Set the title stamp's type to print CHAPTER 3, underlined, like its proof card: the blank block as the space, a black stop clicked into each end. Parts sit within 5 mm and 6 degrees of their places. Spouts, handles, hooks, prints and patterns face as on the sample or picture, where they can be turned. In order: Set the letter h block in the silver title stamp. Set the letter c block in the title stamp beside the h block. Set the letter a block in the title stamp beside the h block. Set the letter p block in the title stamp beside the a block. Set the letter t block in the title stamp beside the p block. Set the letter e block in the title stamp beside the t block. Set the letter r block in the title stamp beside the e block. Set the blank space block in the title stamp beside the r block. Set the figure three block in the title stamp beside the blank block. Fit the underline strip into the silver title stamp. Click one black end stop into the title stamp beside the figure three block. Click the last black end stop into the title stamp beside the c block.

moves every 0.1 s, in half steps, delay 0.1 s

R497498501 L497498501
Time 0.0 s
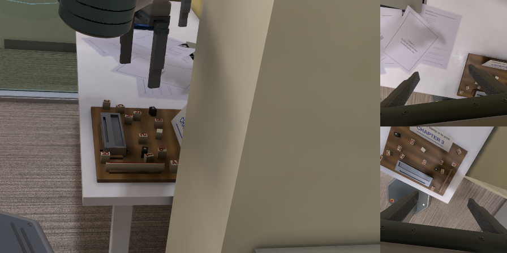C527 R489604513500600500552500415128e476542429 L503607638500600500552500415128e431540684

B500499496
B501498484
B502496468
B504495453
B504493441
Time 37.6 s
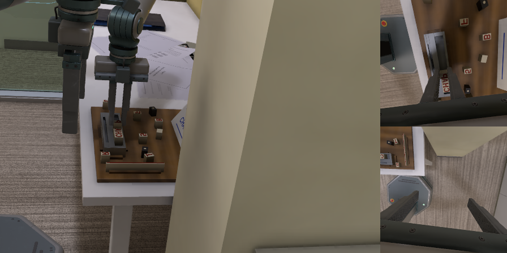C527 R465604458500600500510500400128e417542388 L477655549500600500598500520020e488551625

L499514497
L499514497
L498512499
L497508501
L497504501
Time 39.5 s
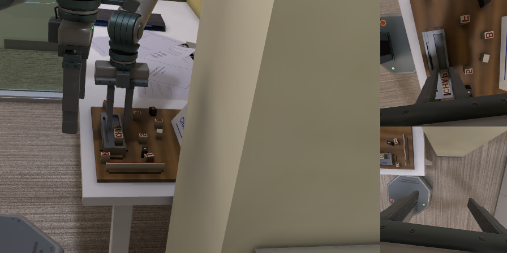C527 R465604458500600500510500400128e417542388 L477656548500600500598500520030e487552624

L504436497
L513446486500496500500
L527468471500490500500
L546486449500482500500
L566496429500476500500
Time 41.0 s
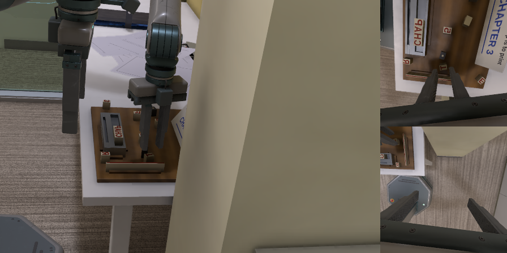C527 R465604458500600500510500400128e417543388 L500655523500600500589500546030e487554600

hold
L499502502
L497508501
L497518501500498500500
L497528501
L497534501
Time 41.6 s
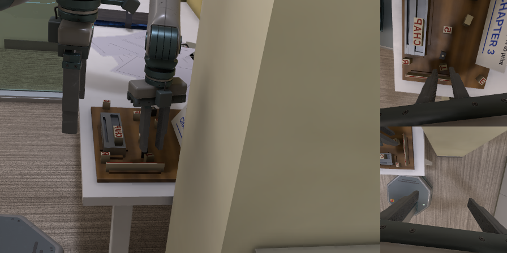C527 R465604458500600500510500400128e417543388 L500657523500600500589500546030e486556600

L497534501
L497526501
L499516502
L499508502
L499502502500500500485
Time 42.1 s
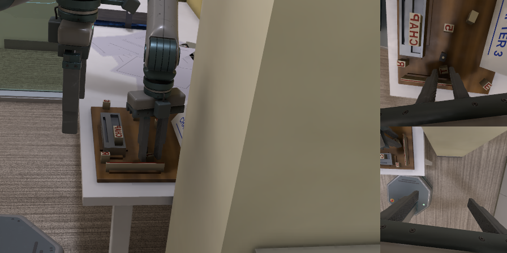C527 R465604458500600500510500400128e417543388 L500663522500600500588500547030e485560599

hold
hold
hold
L497496501
L497486501
L499472502
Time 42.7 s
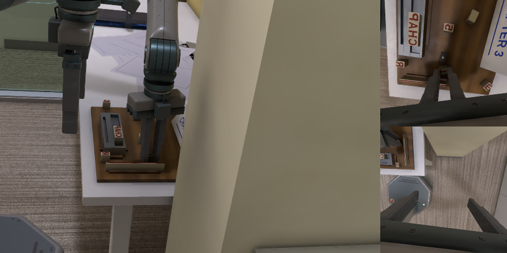C527 R465604458500600500510500400128e417543388 L500663522500600500588500547020e485560599

L499442502e513458510
L498416504500498500500
L495402506500488500500
L488410512500474500500
L482438520500450500500
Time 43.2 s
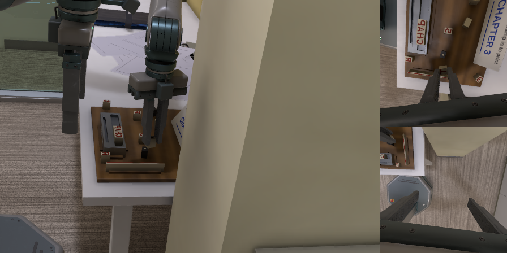C527 R465604458500600500510500400128e417543388 L500647523500600500585500552020e488549602

L476468528499430502500
L471488533499416502500e501502536
L470496535499410502500
L470498535500408500500
L470500537502406501500
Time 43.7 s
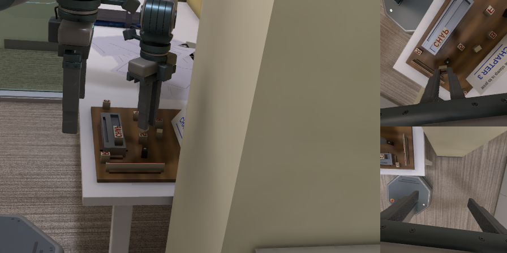C527 R465604458500600500510500400128e417543388 L495643529500600499542501591020e489549611

L470500537502406501500
L470500537500406500500
L470498535500406500500
L470498537500406500500e492520536
L470498535500406500500
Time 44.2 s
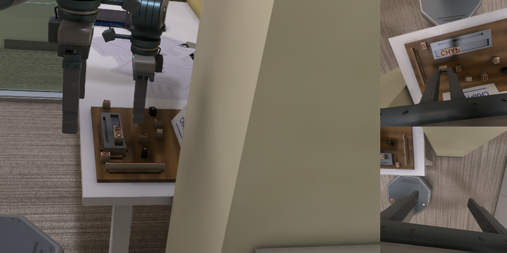C527 R465604458500600500510500400128e417542388 L489643537500600500474500597020e487554619

L468498536500408500500
L469498534500408500500
L470498537500406500500
L470500537501406503500
L471498537499406502500
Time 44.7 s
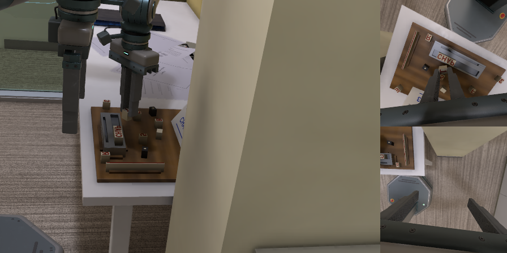C527 R465604458500600500510500400128e417542388 L483643544500600500419501558020e485560628

L470500535500406500500
L470498535500408500500
L471500533502414501500
L476500528500422500500e481528526
L481508522502442501500
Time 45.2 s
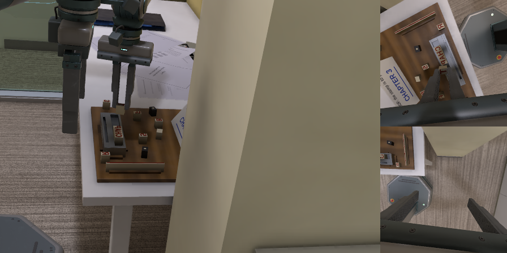C527 R465604458500600500510500400128e417542388 L477643551500600500400500496020e480568636

L487520514500464500500
L492540507
L496558505500494500500
L499556502
L497542501
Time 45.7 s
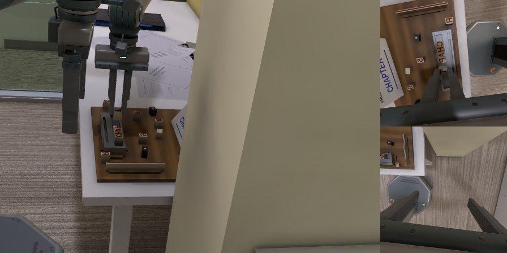C527 R465604458500600500510500400128e417542388 L476652553499600500402499480020e476574637

L499520502
hold
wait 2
L498500499
L500504500
L499508497
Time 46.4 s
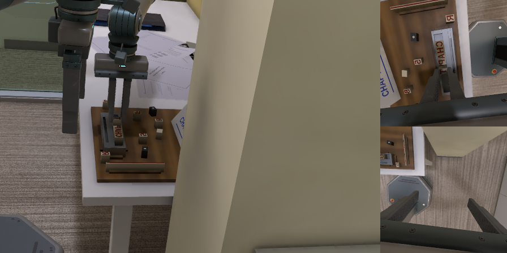C527 R465604458500600500510500400128e417542388 L476655553500600500402500480020e476575637

L499512497
L499514497
L499516497
L498512499
L498508499
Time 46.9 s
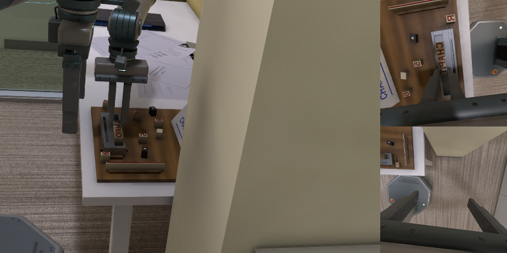C527 R465604458500600500510500400128e417542388 L476658552500600500402500480020e475577636

hold
hold
hold
L497500501500500500510
hold
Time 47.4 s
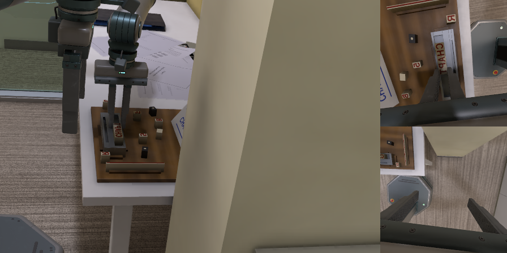C527 R465604458500600500510500400128e417542388 L476659552500600500402500480030e475577636

hold
hold
L498492504
L498480504
L499460502
L497438501
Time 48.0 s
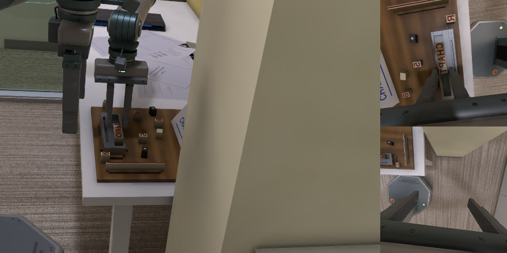C527 R465604458500600500510500400128e417542388 L476656552500600500402500480030e475576636

L505434498498508499500
L515450492500518500500
L534474483500540500500
L556488471500562500500
L574496464500582500500
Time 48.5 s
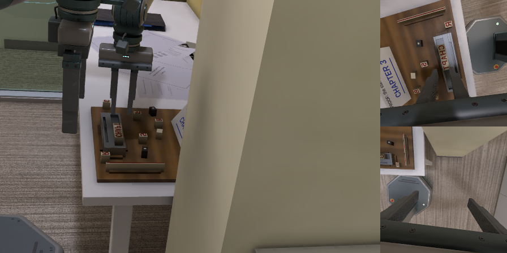C527 R465604458500600500510500400128e417542388 L481647549500600500400500500030e480569633

L583498459500592500500e533448445
L587498457500596500500
L587496455498598499500
L589496456499600497500
L589496456499600497500
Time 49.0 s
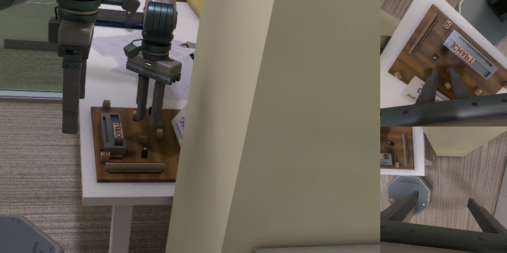C527 R465604458500600500510500400128e417542388 L500647539499600500423499564030e486559621

L589498456499600497500
L589498456498600499500
L588498457498600499500
L587500457498600499500
L584512458499596497500
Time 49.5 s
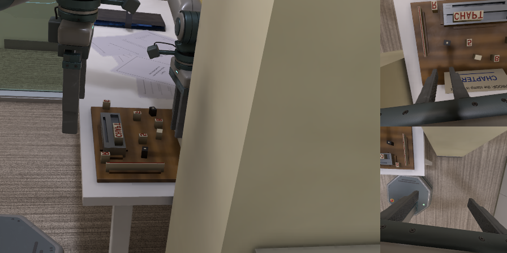C527 R465604458500600500510500400128e417542388 L519647530499600500486500599030e487555605

L579528459499590497500
L561538469499572497500
L541536479499550497500
L520526490499526497500
L507514499499512497500
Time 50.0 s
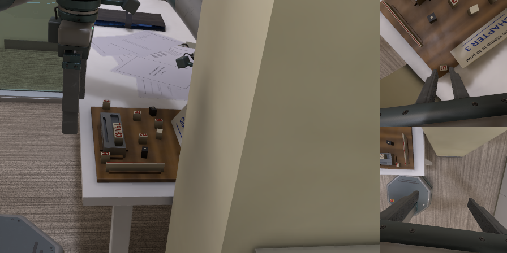C527 R465605458500600500510500400128e417543388 L532654523499600500534500594030e483559588

hold
hold
L497498501
hold
L497500501
L497504501
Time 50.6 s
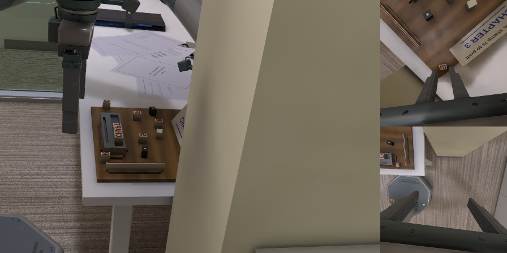C527 R465604458500600500510500400128e417543388 L532655523500600500536500593030e483560588

L496512500
L496522500e492510479
L496530500
L497534501
L497530501
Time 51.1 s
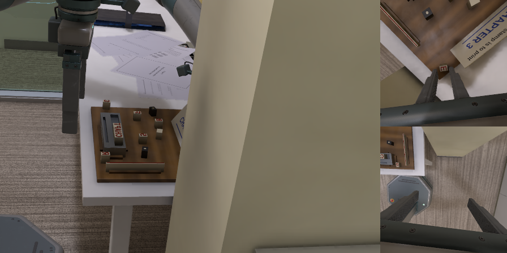C527 R465604458500600500510500400128e417543388 L532659523500600500536500593030e482562585

L498522504
hold
L496504503
L497500501500500500485
hold
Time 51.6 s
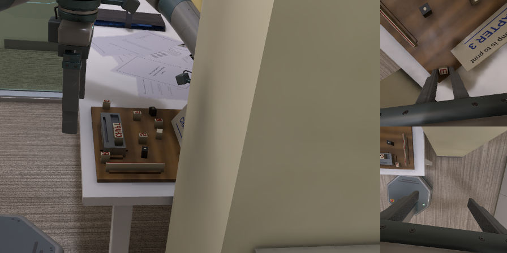C527 R465604458500600500510500400128e417543388 L532663523500600500536500593024e480564584

hold
hold
L496492503
L496480503
L496456503
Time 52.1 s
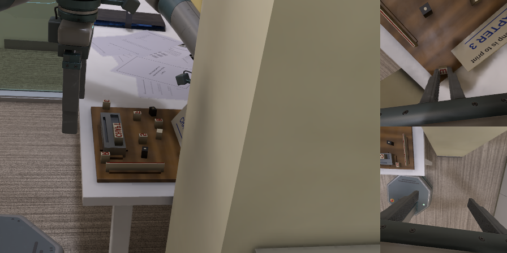C527 R465605458500600500510500400128e417543388 L532662523500600500536500593020e481564584

L496424503
L493406506500490500500
L487402509500476500500e527442541
L473424516499452502500e522454548
L460452525499428502500e517470554
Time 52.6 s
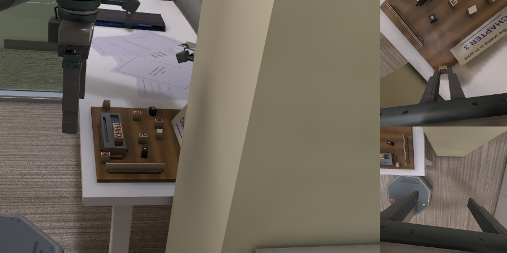C527 R465604458500600500510500400128e417543388 L530646524501600500524500597020e486553593

L448480531499408502500e509494557
L442494535499400502500e505502560
L439498536499398502500
L437498537499402502500
L437498537502406501500
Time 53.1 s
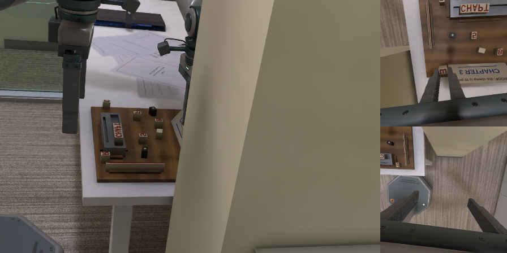C527 R465604458500600500510500400128e417542388 L519643530500600499456501590020e488553607

L437498537502412501500
L439498536502418501500
L441498536499422502500e495512548
L439498536499428502500
L438498537499432502500
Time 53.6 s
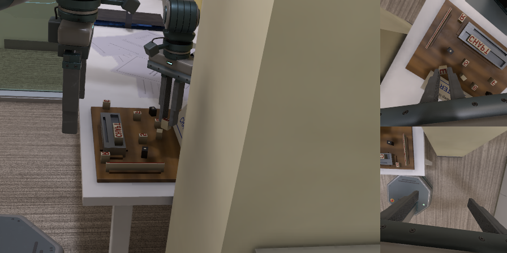C527 R465604458500600500510500400128e417542388 L506643538500600500413501548020e487555619

L438498537499438502500
L438500537500442500500
L438500537502448501500
L439498536502452501500
L437498535501458503500
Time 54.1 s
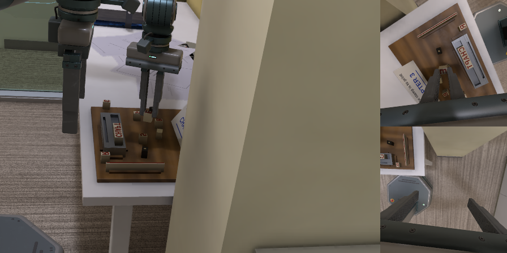C527 R465604458500600500510500400128e417542388 L494643546500600500400500508020e485559629

L439498536499462502500
L439498536500468500500
L439498536500474500500
L440500534500480500500
L445500534500486500500e488508530
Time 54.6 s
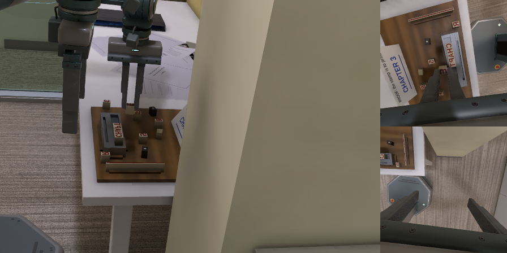C527 R465604458500600500510500400128e417542388 L481643553500600500401500485020e481564637

L457504526500490500500
L469512519
L482530509
L491552505
L496558503
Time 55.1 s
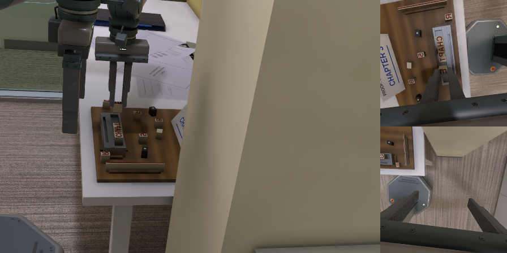C527 R465604458500600500510500400128e417542388 L475648556500600500402500481020e479567640

L499550502
L497530501500500500500
hold
hold
hold
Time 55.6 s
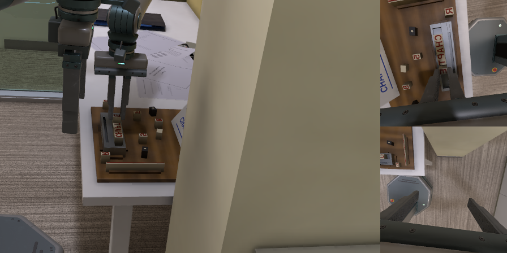C527 R465604458500600500510500400128e417542388 L475655556500600500402500480020e477571640

L499500502
L499504502
L500508500
L498512499
L499514497
L499516497
L499512497
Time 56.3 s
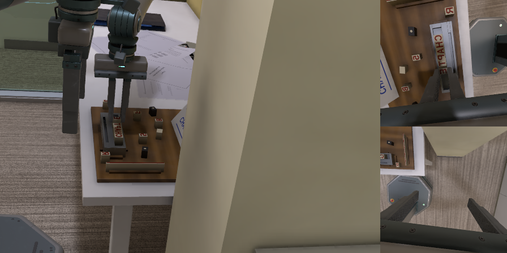C527 R465604458500600500510500400128e417542388 L475657556500600500402500481020e477572639

L498508499
hold
hold
hold
L499500502500500500510
hold
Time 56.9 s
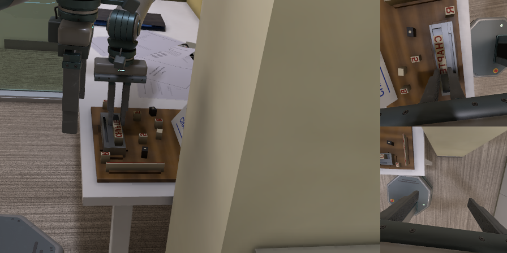C527 R465604458500600500510500400128e417542388 L475659556500600500402500481020e476573639

hold
L497498501
L497492501
L497480501
L497460501
L497438501
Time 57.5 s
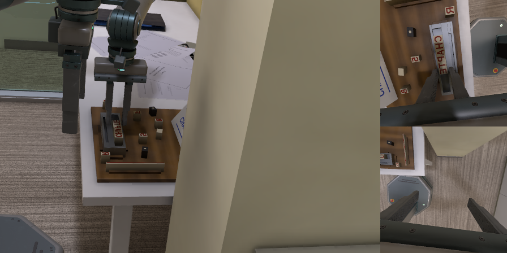C527 R465604458500600500510500400128e417542388 L475657556500600500402500481030e477572639

L498434495
L497450479
L496474452e518488451
L494490422e519500421
L492496399
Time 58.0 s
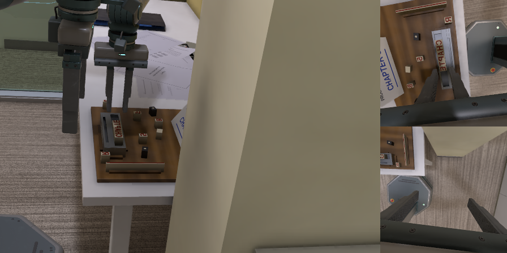C527 R465604458500600500510500400128e417542388 L475647551500600500402500480030e480568633

L490500385500502500500
L491512383
L494530391
L494540413
L496536443
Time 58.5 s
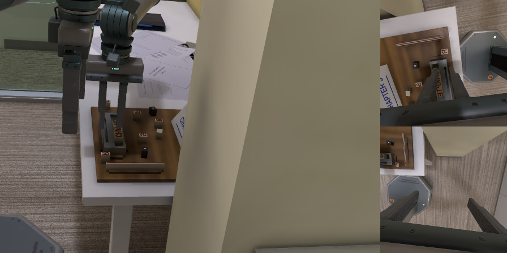C527 R465604458500600500510500400128e417543388 L474650527499600501402500481030e481572609

L497524470
hold
hold
L497500501
hold
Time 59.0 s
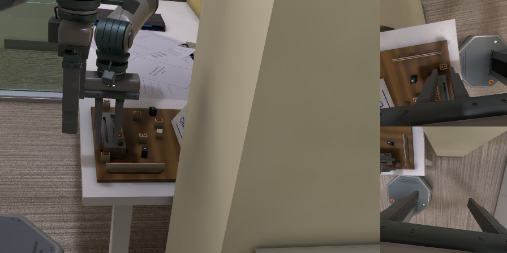C527 R465604458500600500510500400128e417543388 L473655521500600500402500481030e480574605

hold
L497502501
L497508501
L497518501
L497528501
L497534501
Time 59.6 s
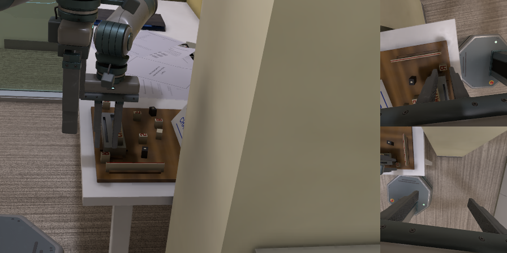C527 R465604458500600500510500400128e417543388 L473657521500600500402500481030e479576605

L497534501
L499526502
L499518502
hold
hold
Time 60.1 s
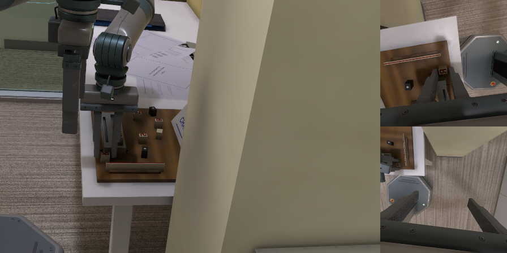C527 R465604458500600500510500400128e417543388 L473663521500600500402500481030e477579604

hold
L499498502500500500485
hold
hold
hold
L497496501
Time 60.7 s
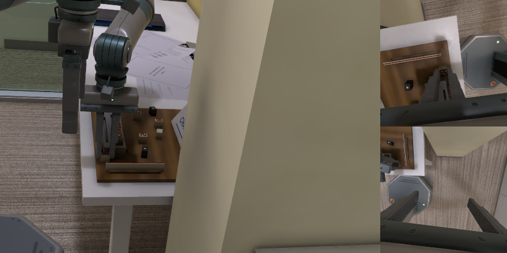C527 R465604458500600500510500400128e417543388 L473663521500600500402500481020e477579604

L497486501
L497472501e511480501
L498442504
L497414505
L498394519
L497390539
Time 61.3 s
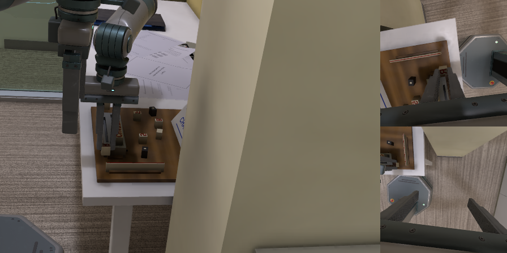C527 R465604458500600500510500400128e417543388 L473653521500600500402500481020e481572606

L499410572
L501438602
L500468623
L501486631500498500500e493478625
L500498628
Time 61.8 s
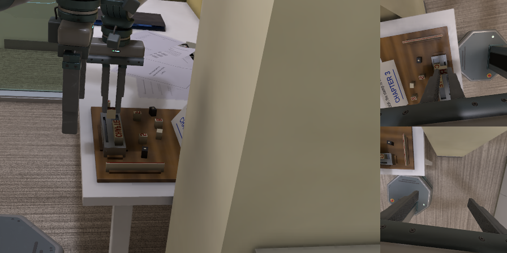C527 R465604458500600500510500400128e417543388 L474638539500600500402500481020e483564626

L500506617
L500528590
L500550562
L498572532
L500580515
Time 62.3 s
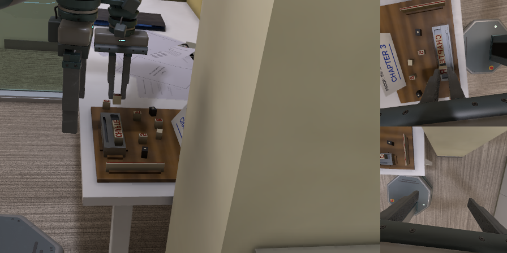C527 R465604458500600500510500400128e417542388 L474643559500600500402500481020e478566644

L497568505
L498546504
hold
L497508501
hold
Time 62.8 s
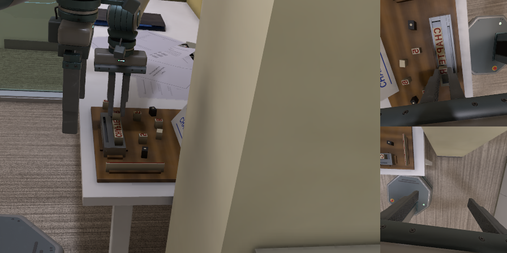C527 R465604458500600500510500400128e417542388 L474655560500600500402500481020e475571644

hold
hold
L497500501
L497502501
L498508499
L501512498
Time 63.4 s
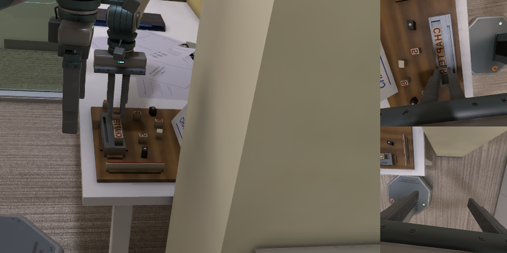C527 R465604458500600500510500400128e417542388 L474655560500600500402500481020e475572644

L501514498
L501514498
L499512497
L498508499
hold
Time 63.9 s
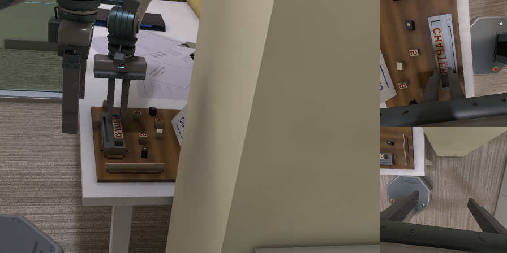C527 R465604458500600500510500400128e417542388 L474659559500600500402500480020e475574643

hold
hold
L497500501500500500510
hold
hold
hold
